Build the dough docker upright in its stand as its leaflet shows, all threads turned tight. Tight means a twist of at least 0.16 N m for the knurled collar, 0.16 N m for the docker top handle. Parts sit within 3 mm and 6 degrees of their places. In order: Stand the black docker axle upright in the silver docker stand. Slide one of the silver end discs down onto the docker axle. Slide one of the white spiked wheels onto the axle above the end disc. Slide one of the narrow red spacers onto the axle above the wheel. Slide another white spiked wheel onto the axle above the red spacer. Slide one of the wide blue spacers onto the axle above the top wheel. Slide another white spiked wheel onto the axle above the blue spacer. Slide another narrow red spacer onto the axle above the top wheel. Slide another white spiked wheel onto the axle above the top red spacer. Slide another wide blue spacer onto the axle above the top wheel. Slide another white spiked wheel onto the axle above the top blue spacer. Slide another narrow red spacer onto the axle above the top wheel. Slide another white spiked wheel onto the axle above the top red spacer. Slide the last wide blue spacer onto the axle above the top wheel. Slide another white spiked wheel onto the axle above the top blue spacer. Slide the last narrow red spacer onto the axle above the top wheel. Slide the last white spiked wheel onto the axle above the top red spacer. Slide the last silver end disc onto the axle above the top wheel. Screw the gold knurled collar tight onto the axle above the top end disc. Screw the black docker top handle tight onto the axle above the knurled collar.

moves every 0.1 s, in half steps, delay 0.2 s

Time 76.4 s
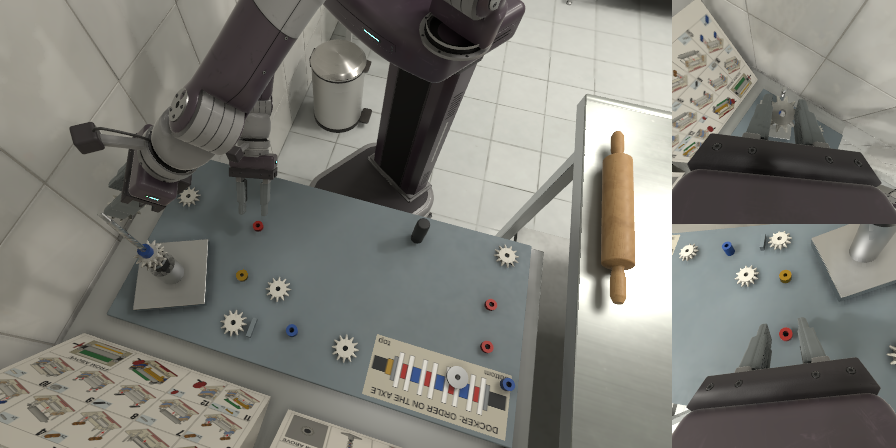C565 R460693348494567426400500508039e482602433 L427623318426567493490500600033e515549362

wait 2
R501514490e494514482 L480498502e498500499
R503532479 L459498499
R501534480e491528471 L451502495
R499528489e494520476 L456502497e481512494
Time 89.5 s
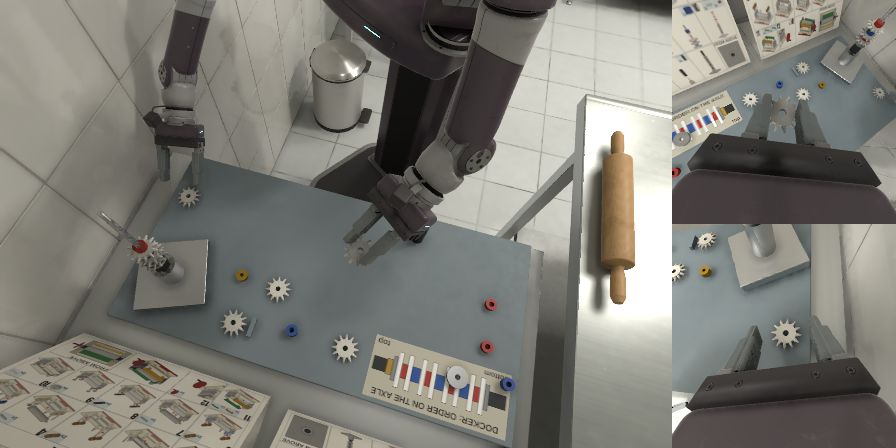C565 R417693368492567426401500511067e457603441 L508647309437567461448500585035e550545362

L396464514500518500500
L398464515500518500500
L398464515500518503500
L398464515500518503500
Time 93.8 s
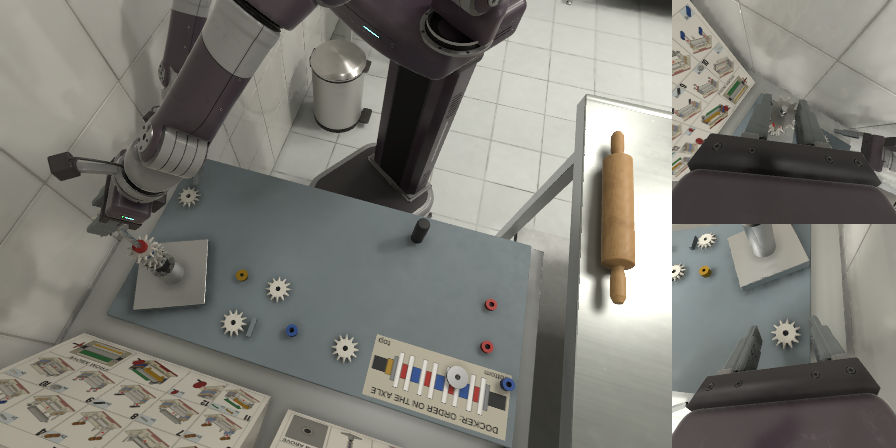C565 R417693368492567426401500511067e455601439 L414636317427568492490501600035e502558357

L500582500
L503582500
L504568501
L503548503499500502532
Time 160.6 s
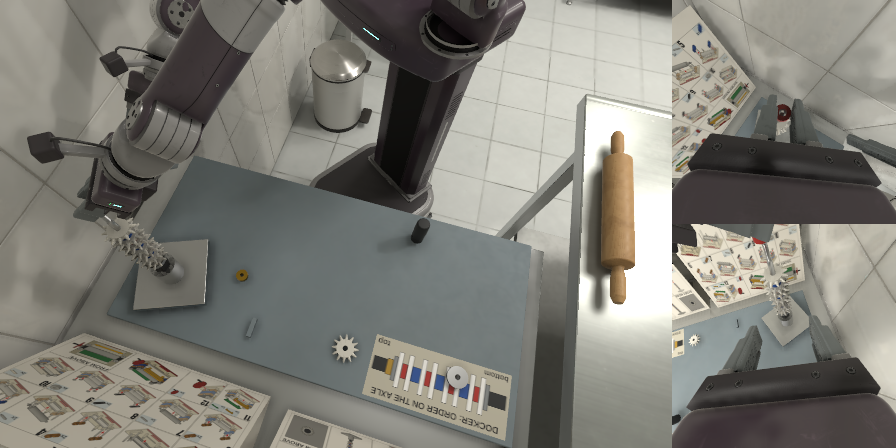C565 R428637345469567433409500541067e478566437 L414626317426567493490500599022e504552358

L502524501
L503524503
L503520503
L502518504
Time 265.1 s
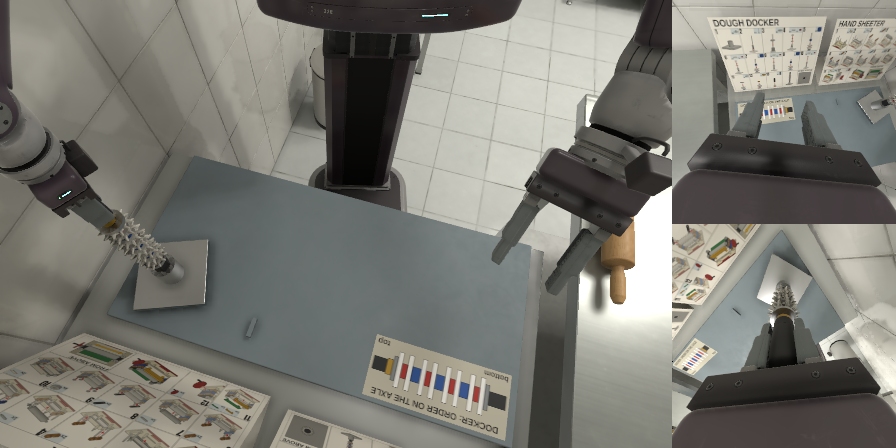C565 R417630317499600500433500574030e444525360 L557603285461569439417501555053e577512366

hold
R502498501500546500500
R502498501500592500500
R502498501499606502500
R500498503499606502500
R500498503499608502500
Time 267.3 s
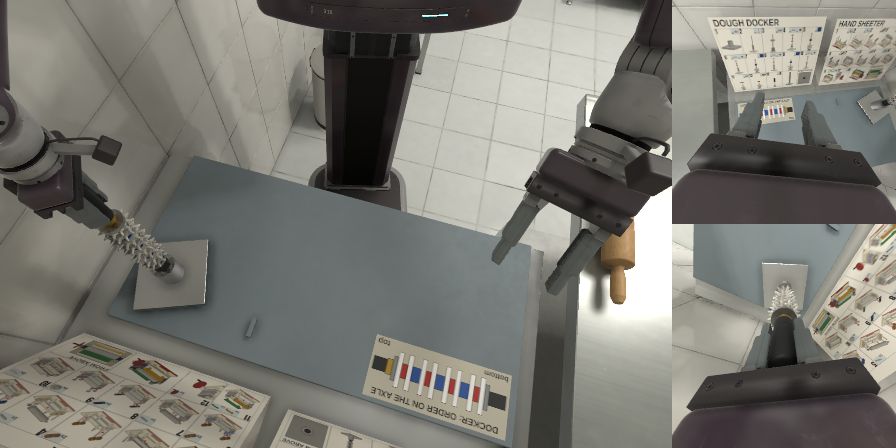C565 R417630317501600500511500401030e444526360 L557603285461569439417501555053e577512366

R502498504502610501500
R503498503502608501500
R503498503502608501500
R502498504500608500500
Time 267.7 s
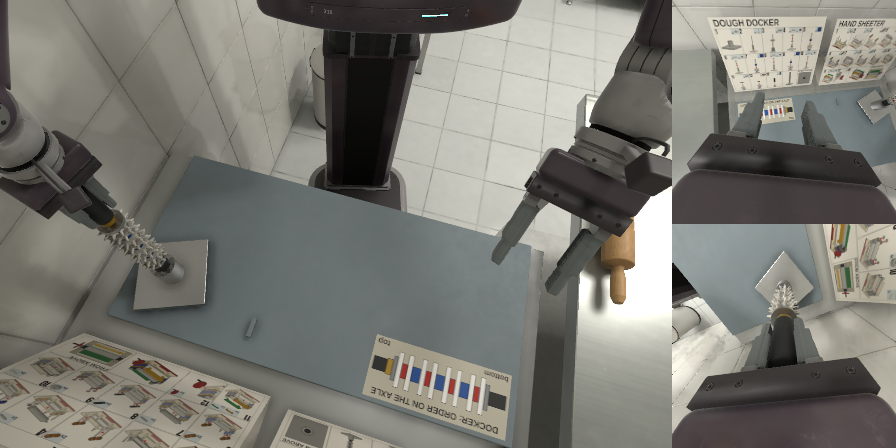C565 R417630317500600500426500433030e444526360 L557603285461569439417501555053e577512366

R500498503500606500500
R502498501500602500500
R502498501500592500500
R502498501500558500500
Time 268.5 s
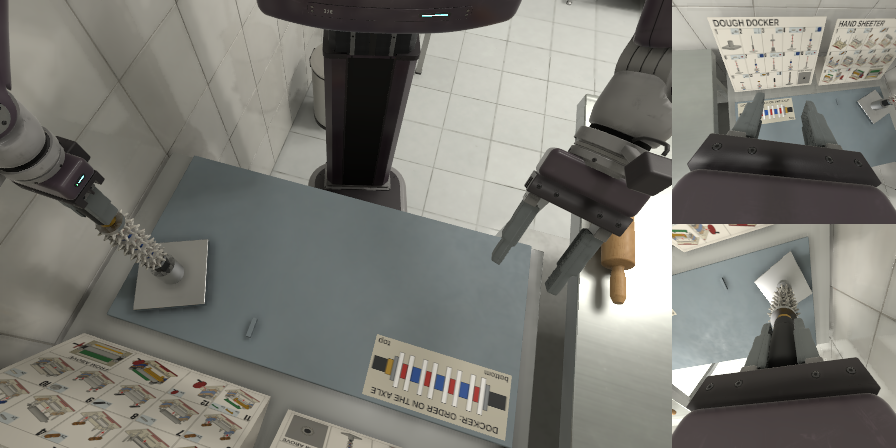C565 R417630317500600500405500532030e444526360 L557603285461569439417501555053e577512366

hold
hold
hold
R503498503500476500500
R503498503500432500500
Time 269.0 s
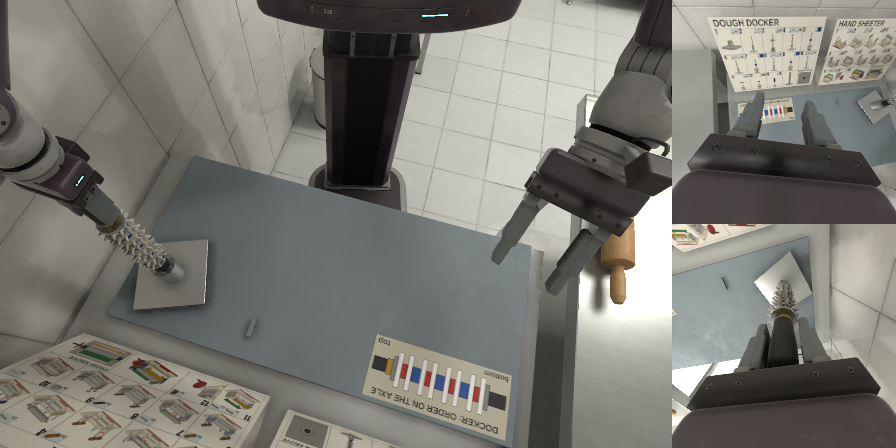C565 R416630317500600500405500532041e444526360 L557603285461569439417501555053e577512366

R503498503500402500500
R502498501500394500500
R500496503500392500500
R500496503500394500500
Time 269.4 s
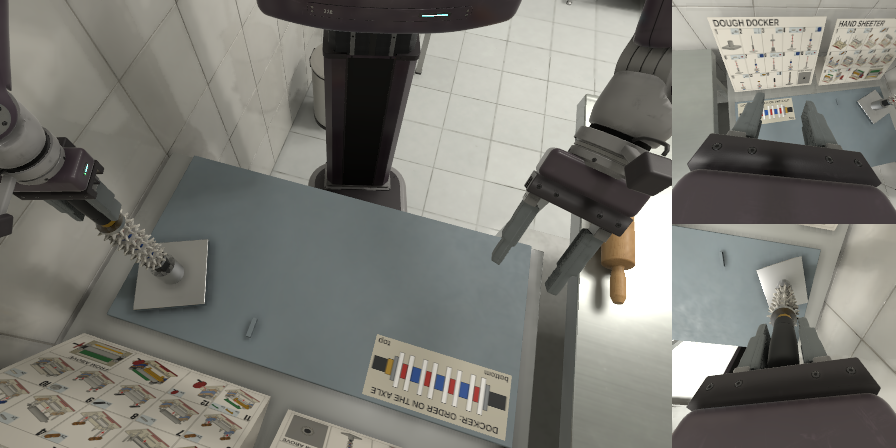C565 R417630317500600500403500478041e444526360 L557603285461569439417501555053e577512366

R503498503500394500500
R503498503501394498500
R500498503501392498500
R500498503500394500500
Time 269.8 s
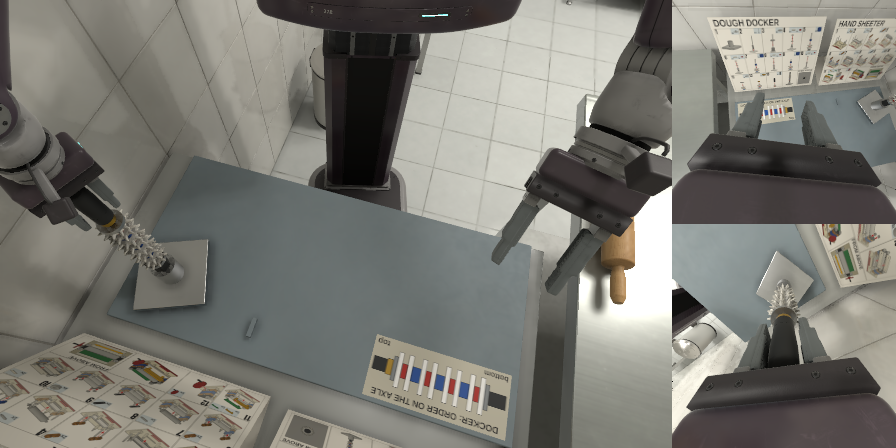C565 R417630317500600501450500413041e444526360 L557603285461569439417501555053e577512366

R502498501500392500500e503508503 Le500498497
R503498503501394498500
R500498503501394498500
R500498503500394500500
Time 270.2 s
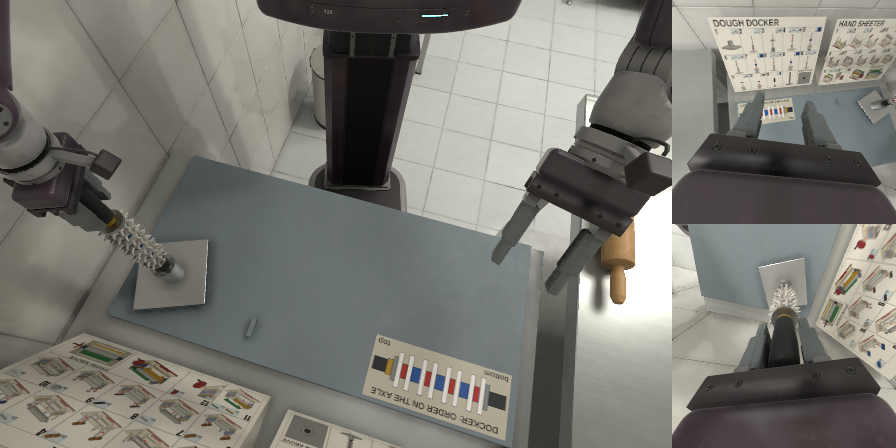C565 R417630317500600501531501405041e445527360 L557604285461569439417501555053e577512366

R502498501500392500500
R502498501500394500500
R502498504501394498500
R502498504501392498500
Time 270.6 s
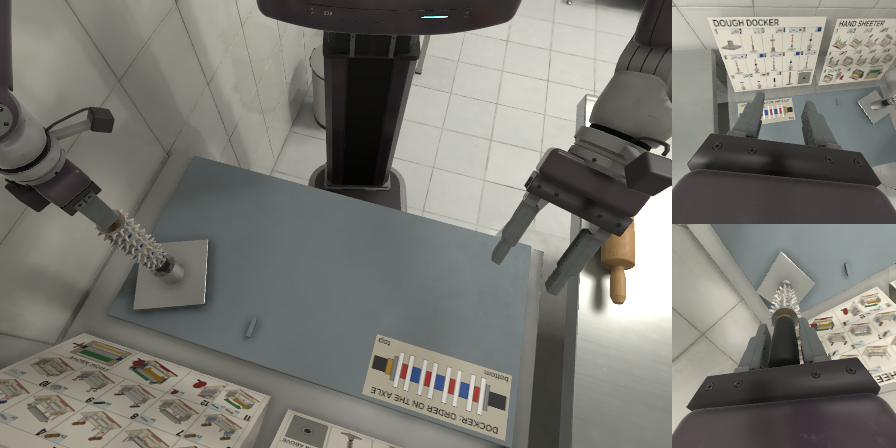C565 R416630317499600501591501458041e445526360 L557603285461569439417501555053e577512366

R502498501500392500500
R502498501500394500500
R502496501500394500500
R502496501500394500500
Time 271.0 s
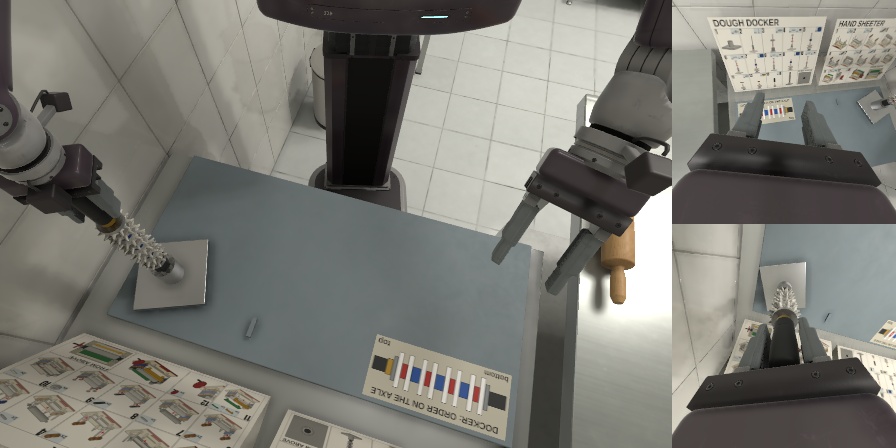C565 R417630317500600501592500538041e445526360 L557603285461569439417501555053e577512366

R502498501500392500500
R500498503500394500500
R500498503500394500500
R502498501500392500500
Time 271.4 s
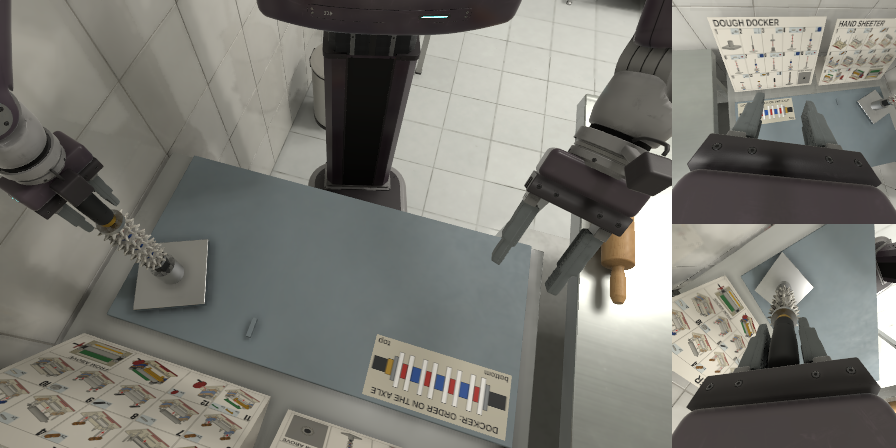C565 R416630317499600500526500597041e445526360 L557603285461569439417501555053e577512366

R503498503500392500500
R503498503500394500500
R500496503500420500483
R500496503500460500500
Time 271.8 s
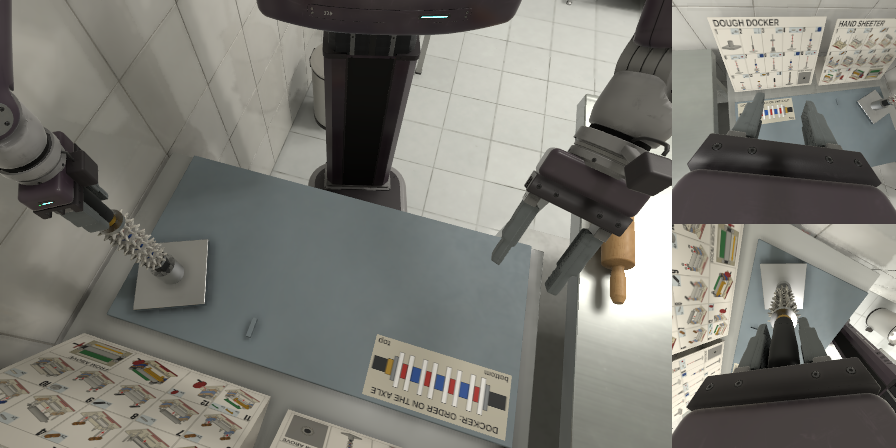C565 R417630317499600500455500589041e445526361 L557603285461569439417501555053e577512366

hold
hold
hold
hold
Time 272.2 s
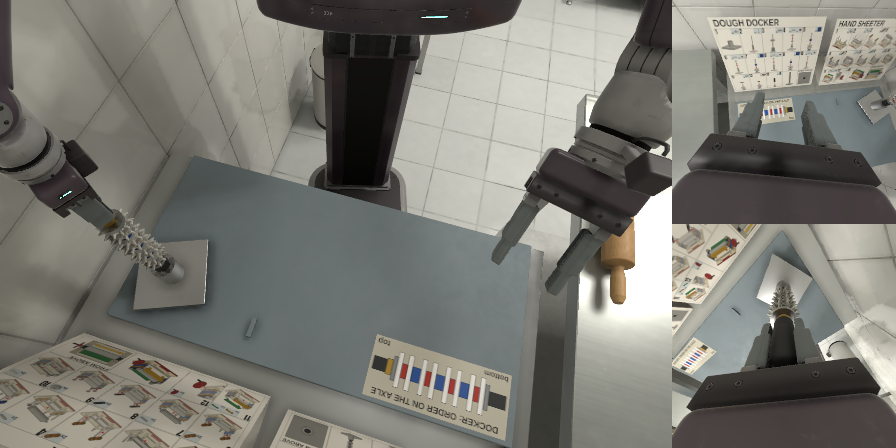C565 R416630317499600500432500573030e445526361 L557603285461569439417501555053e577512366

R502498501500548500500
R502498501500594500500
R503498503500604500500
R503498503499606502500
R500498503499608502500
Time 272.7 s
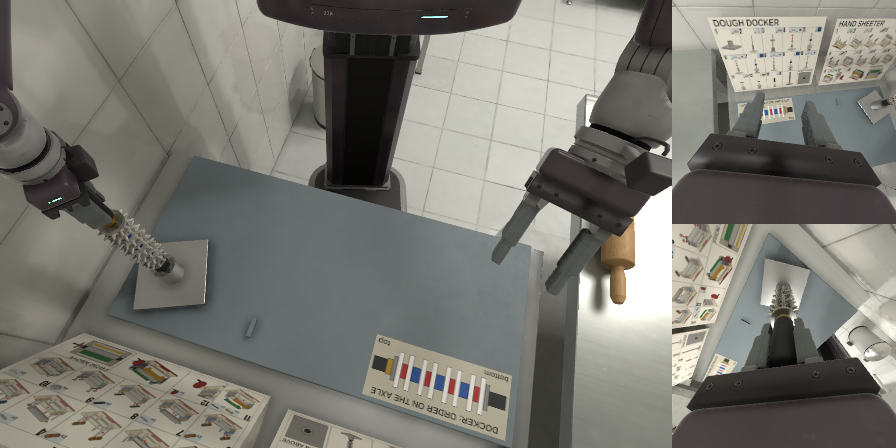C565 R416630317500600500471499596030e445526360 L557603285461569439417501555053e577512366

R500498503499608502500
R502498501499608502500
R502498501499608502500
R500498503499606502500
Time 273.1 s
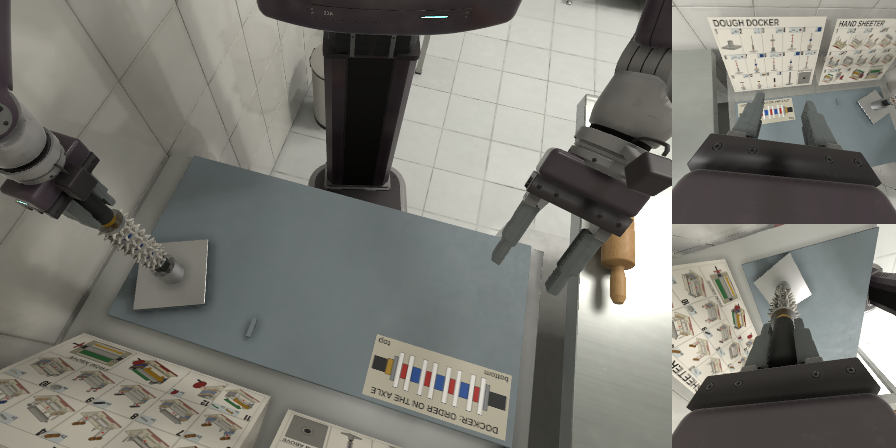C565 R417630317500600501552500585030e445526360 L557603285461569439417501555053e577512366

R500498503499608502500
R500498503500608503500
R500498503500608503500
R500498503500606503500
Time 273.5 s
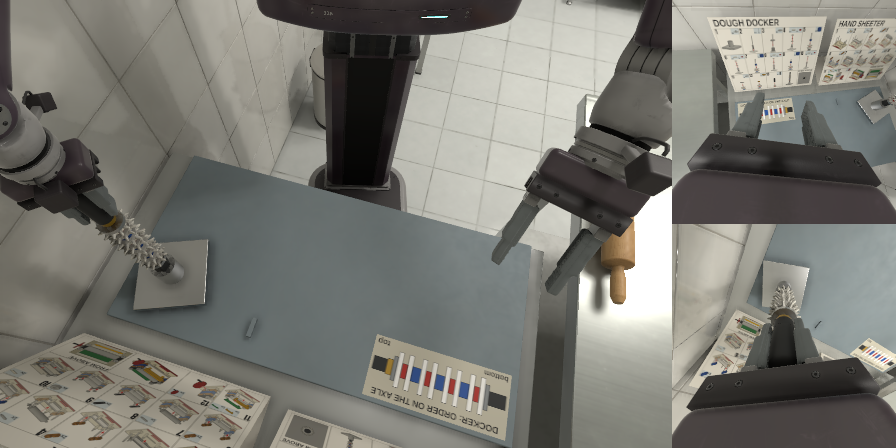C565 R417630317500600501598500519030e444526360 L557603285461569439417501555053e577512366

R500498503500606503500
R500498503500608503500
R500498503500608503500
R500498503500606503500
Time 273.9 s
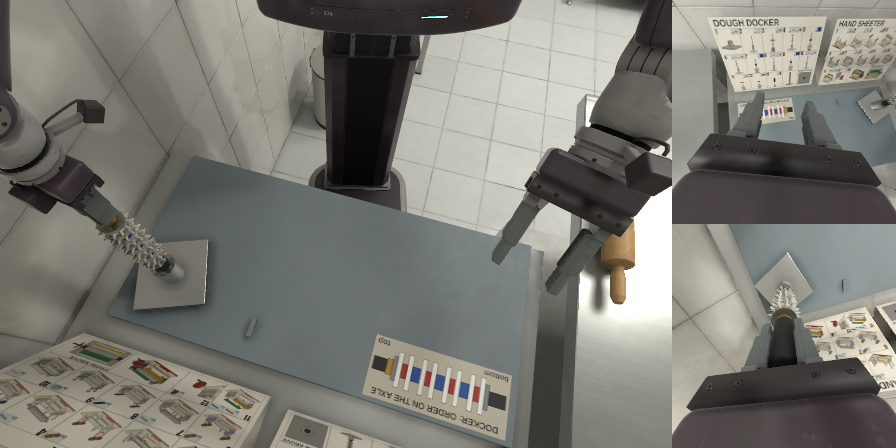C565 R417630317501600501581500441030e444526360 L557603285461569439417501555053e577512366

R500498503500606503500
R500498503500608503500
R500498503502610501500
R500498503502608501500
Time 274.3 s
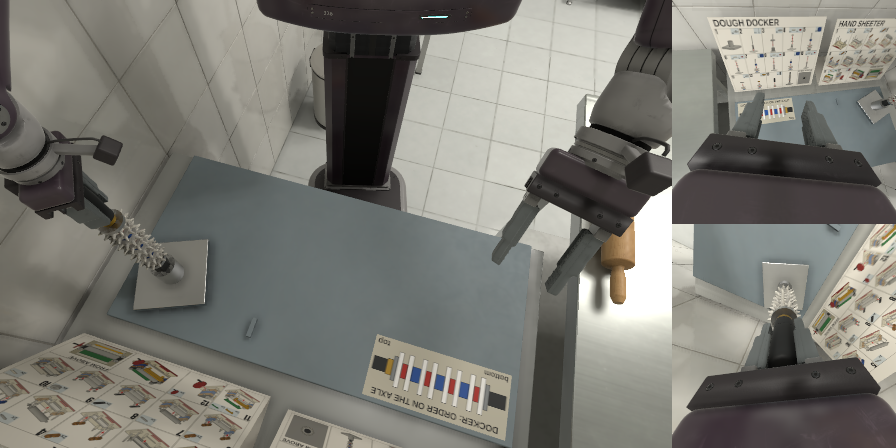C565 R417630317501600500511500401030e444526361 L557603285461569439417501555053e577512366

R502498504502608501500
R502498504502608501500
R502498504502608501500
R500498503502608501500
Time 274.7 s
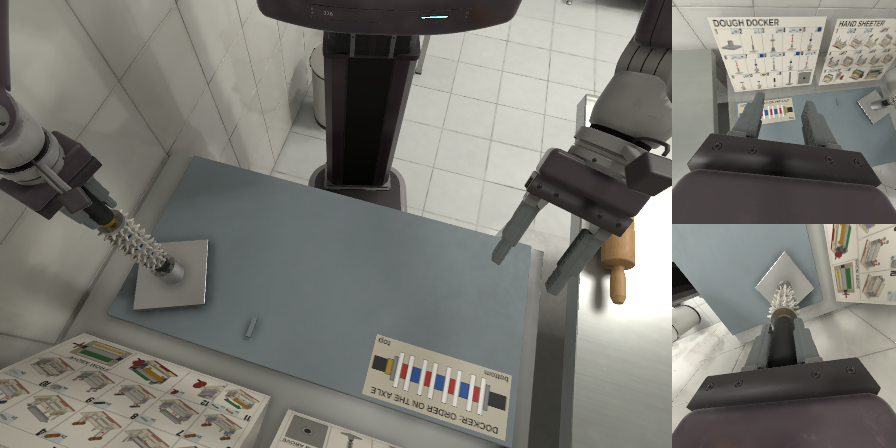C565 R417630317501600500434500425030e444526361 L557603285461569439417501555053e577512366

R500498503502608501500
R502498504502604501500
R502498504500594503500
R500498503502558501500
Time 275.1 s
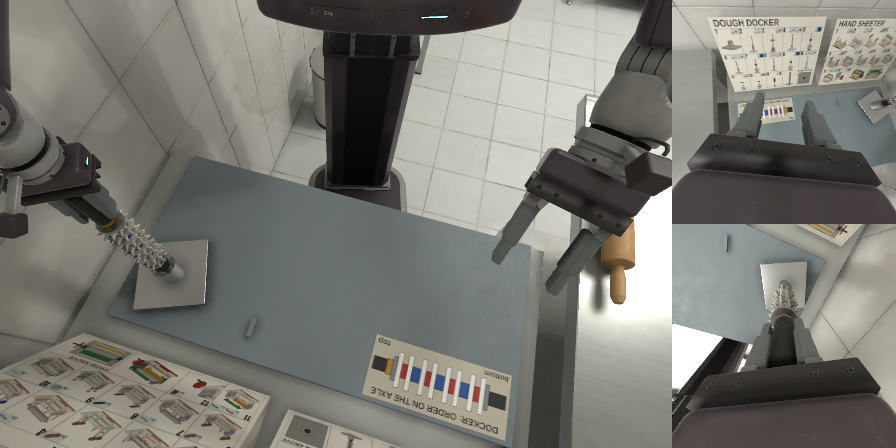C565 R417630317501600500400501508029e444526361 L557603285461569439417501555053e577512366

hold
hold
hold
R502498504502500501512
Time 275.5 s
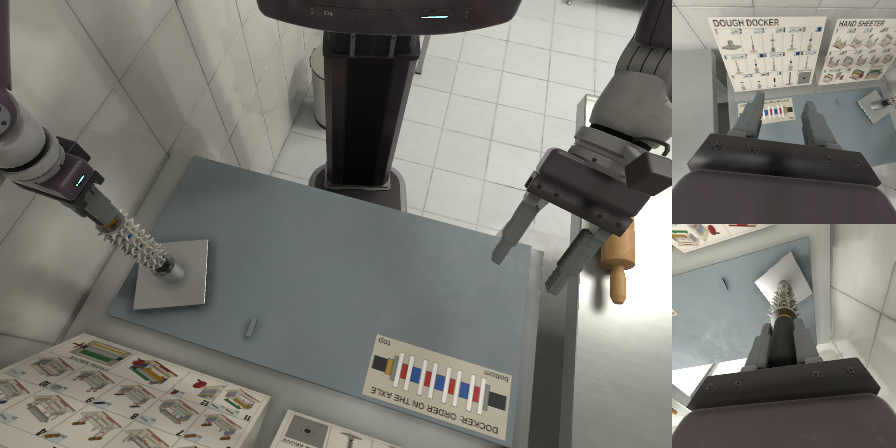C565 R416630317501600500405501533029e444526361 L557603285461569439417501555053e577512366

hold
R502498501
hold
R502498501500476500500
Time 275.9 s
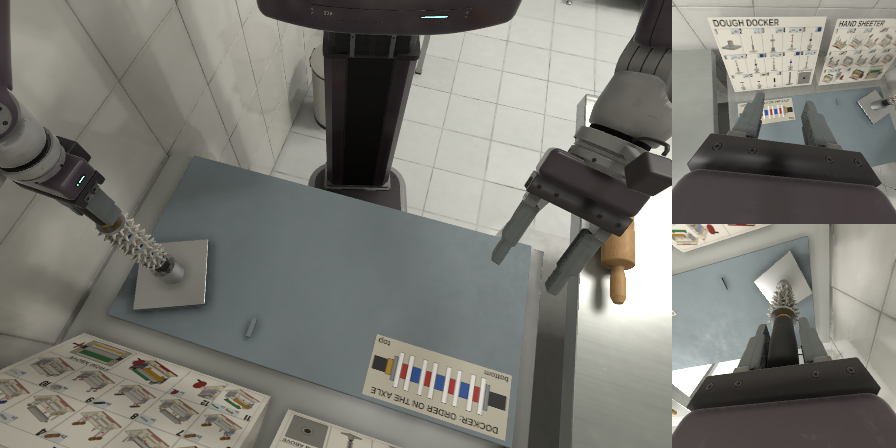C565 R416630317500600500406500533041e444526360 L557603285461569439417501555053e577512366

R502498501500432500500
R502498501500402500500
R502498504500392500500
R502498504498392499500
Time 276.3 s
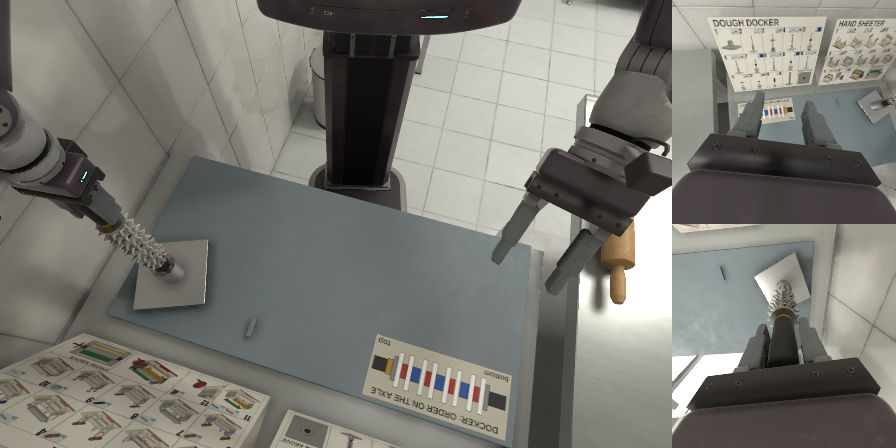C565 R417630317500600501400500499041e444526360 L557603285461569439417501555053e577512366

R502496501498394499500
R502496501501392498500
R502498504501392498500
R500498503500394500500
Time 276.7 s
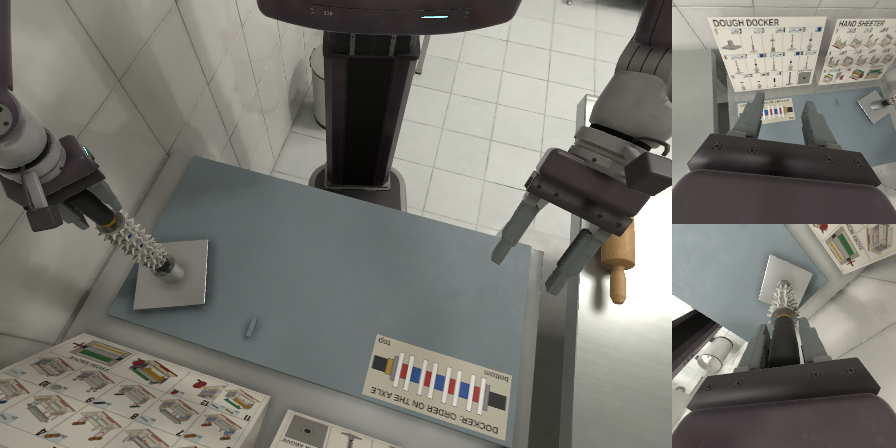C565 R417630317500600501442501419041e444526360 L557603285461569439417501555053e577512366

R502498501500394500500
R503498503500392500500
R500498503500392500500
R500498503501394498500
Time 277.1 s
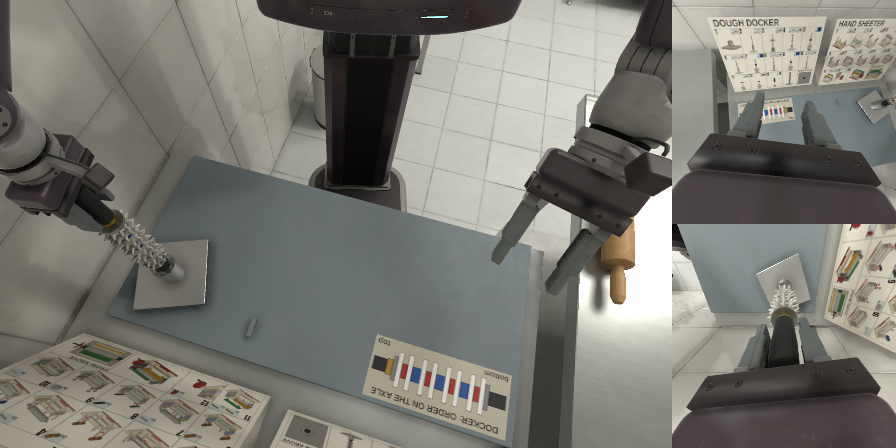C565 R417630317500600501510501400041e444526360 L557603285461569439417501555053e577512366

R503498503501394498500
R502498501500392500500
R502498501500392500500
R500498503500392500500
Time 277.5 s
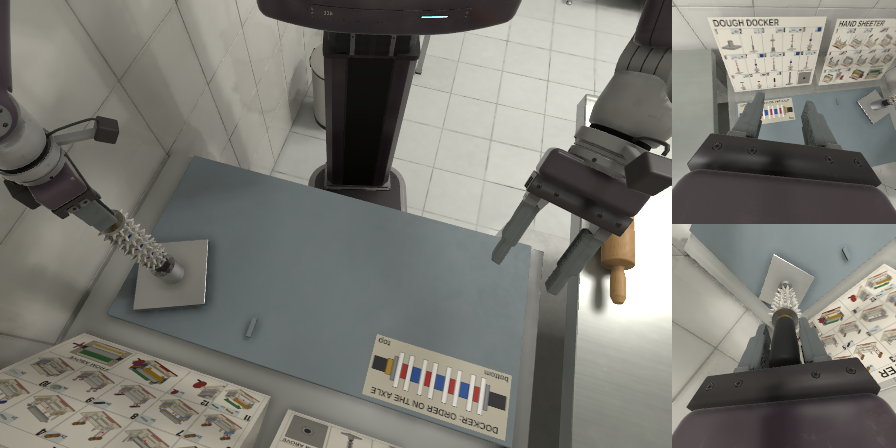C565 R417630317500600501579501439041e444526360 L557603285461569439417501555053e577512366

R502498504500394500500
R503496503500394500500
R502496501500394500500
R502498501500416500483
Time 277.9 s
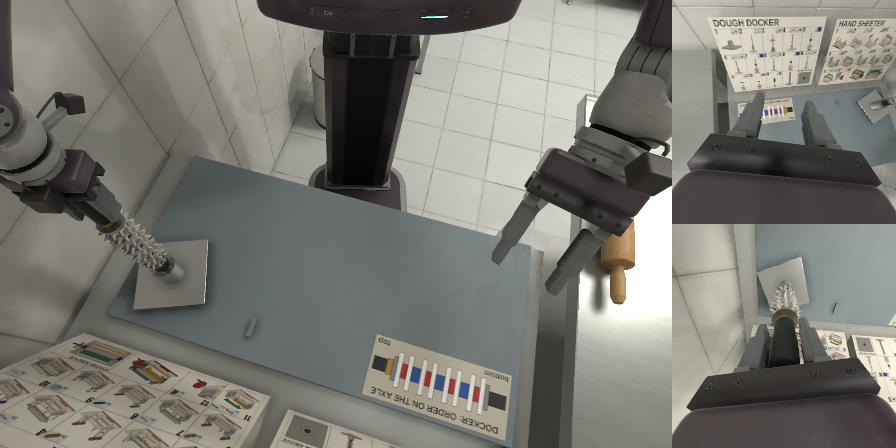C565 R417630317499600500598500518041e444526360 L557603285461569439417501555053e577512366

R500498503500462500500
R500498503500492500500
hold
R503498503502500501494
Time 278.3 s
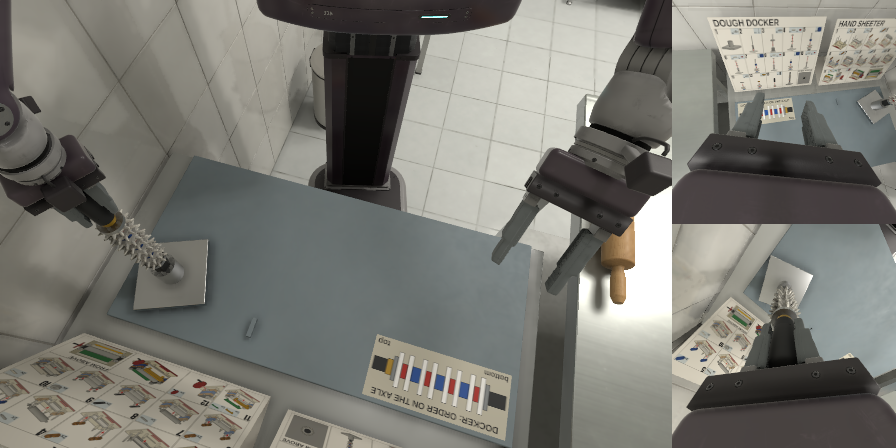C565 R416630317500600500579500561030e444526360 L557603285461569439417501555053e577512366

hold
hold
hold
R500498503500548500500
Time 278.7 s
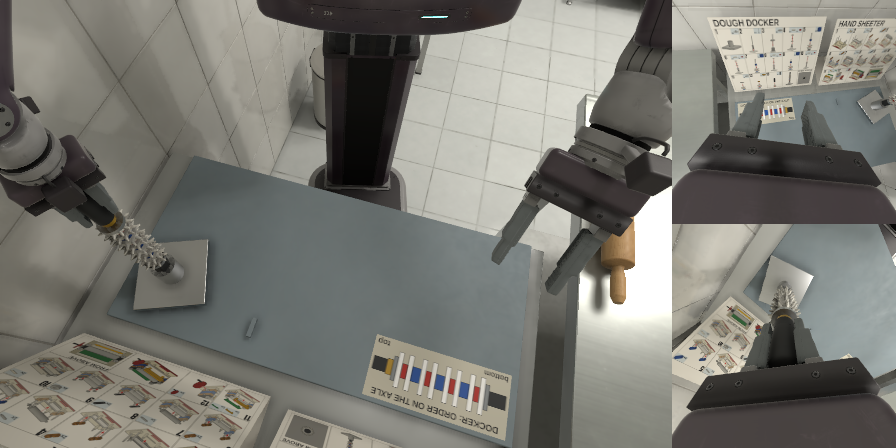C565 R417630317499600500579500562030e444526360 L557603285461569439417501555053e577512366

R500498503500594500500
R502498504500606500500
R503498503499606502500
R502498501502608501500
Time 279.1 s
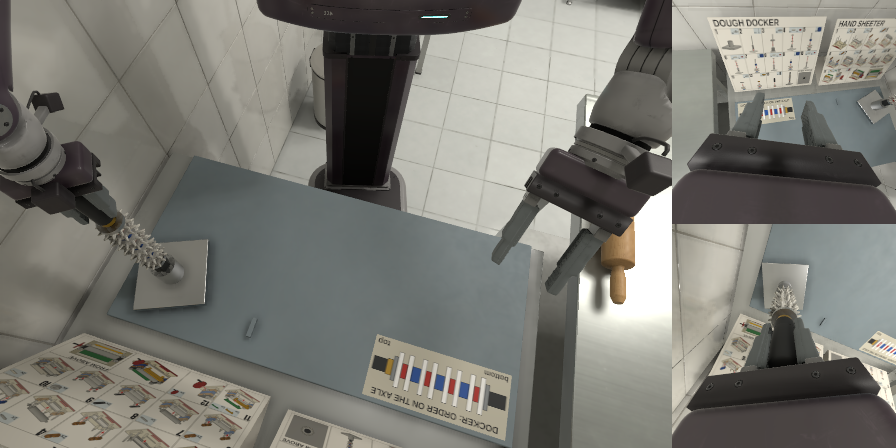C565 R417630317500600500599500510030e444526360 L557603285461569439417501555053e577512366

R500498503500604500500
R500498503499580502500
R500498503500558503500
R500498503500546503500
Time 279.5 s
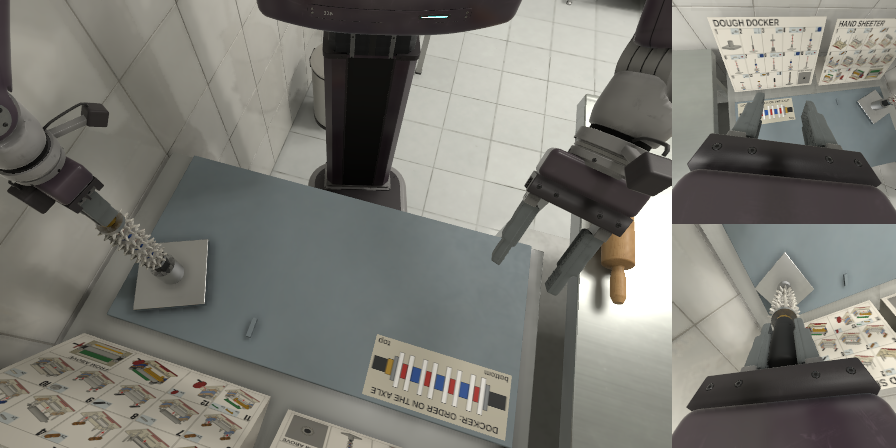C565 R417630317500600501577500436030e444526360 L557603285461569439417501555053e577512366

R500498503500544503500
R500498503502546501500
R500498503502544501500
R500498503500544503500
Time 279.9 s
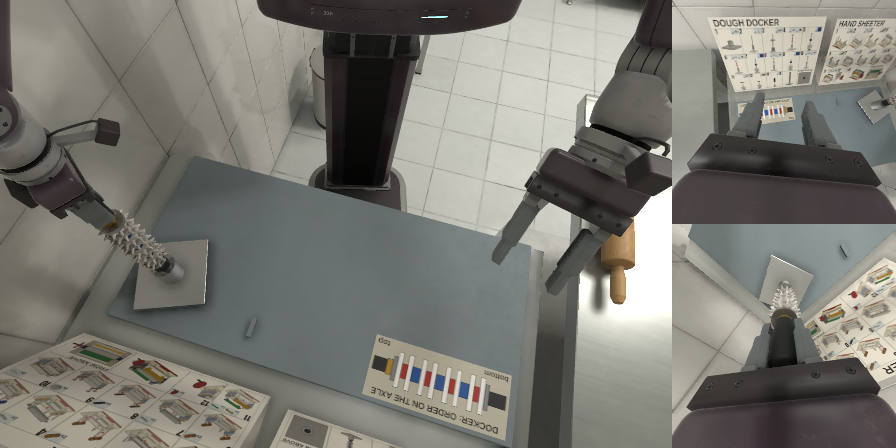C565 R417630317501600501551500414030e444526360 L557603285461569439417501555053e577512366

R500498503500546503500
R500498503502544501500
R500498503502544501500
R500498503502544501500
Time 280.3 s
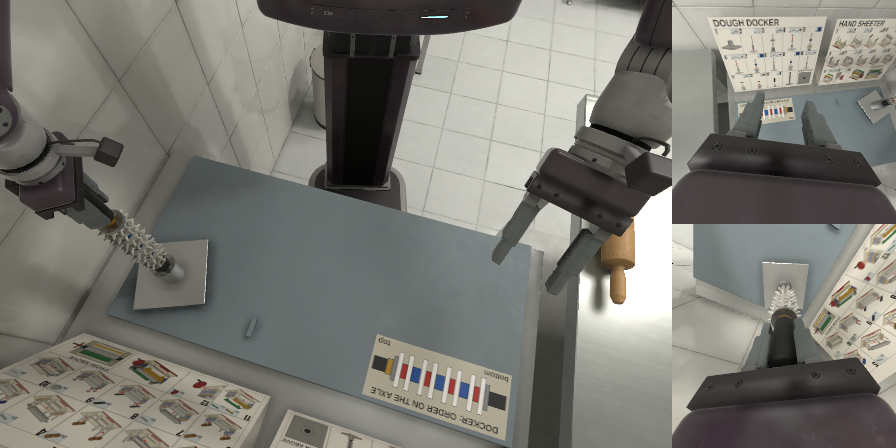C565 R417630317500600500522500403030e444526360 L557603285461569439417501555053e577512366

R500498503502544501500
R500498503502534501500
R500498503500494500500
hold
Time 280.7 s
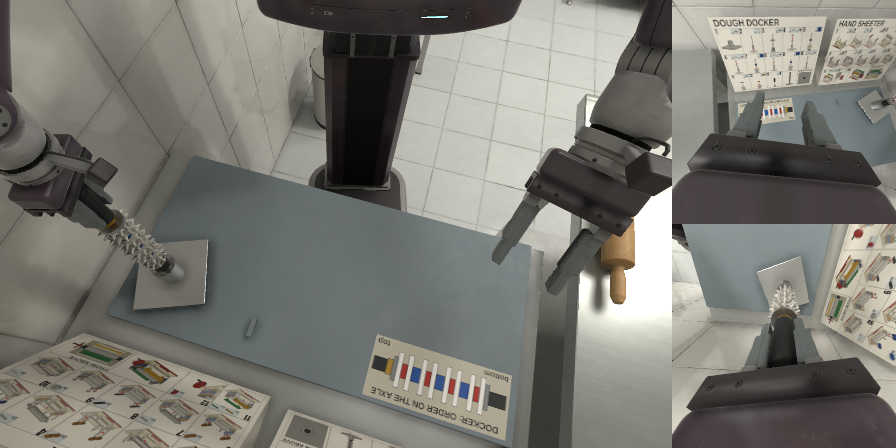C565 R417630317500600500492500400030e444526360 L557603285461569439417501555053e577512366

hold
hold
hold
R502498501500510500500
R502498501500518500517
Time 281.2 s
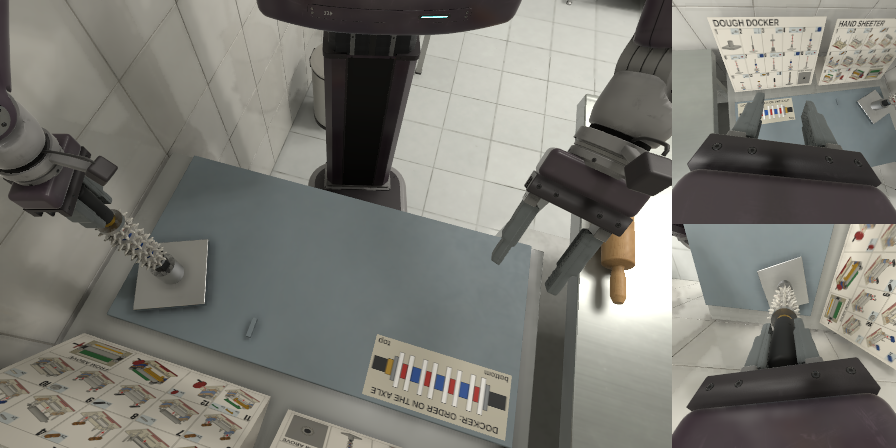C565 R416630317501600500500500400030e444526360 L557603285461569439417501555053e577512366

R503498503500512500500
hold
hold
R506496502
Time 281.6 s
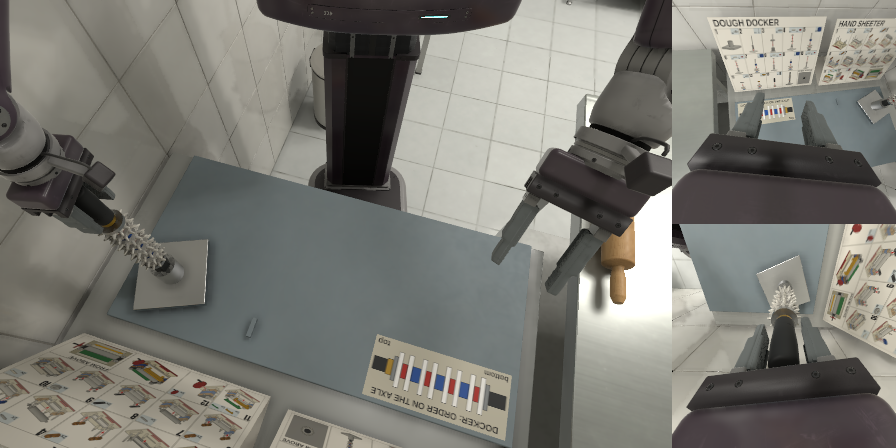C565 R417630317501600501492501400047e444526360 L557603285461569439417501555053e577512366

R528492501
R558488497
R580482495
R592476494
R593468495
